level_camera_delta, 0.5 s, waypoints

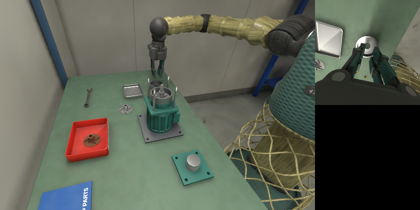R 14 379 779, 0 100 0, 96 -1 29, 22. Camera 1234, 3 61 79, 100 -5 0

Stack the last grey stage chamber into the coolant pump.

R500515500500500500539
